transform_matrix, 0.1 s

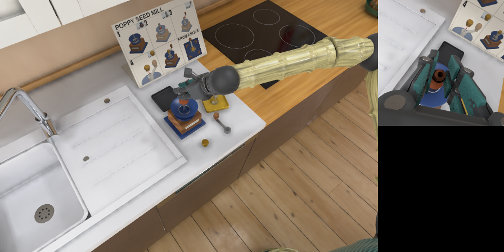R 869 -203 204, 71 2 -70, 2 -100 0, 21. Camera 469 263 908, 34 -43 -84, -78 -62 0
matrix: 0.702 0.022 0.712 0.869 0.014 -1.000 0.016 -0.203 0.712 -0.001 -0.702 0.204; gripper: 0.021

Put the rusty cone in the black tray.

matrix: 0.701 0.057 0.711 0.879 0.039 -0.998 0.041 -0.205 0.712 -0.002 -0.702 0.208; gripper: 0.000
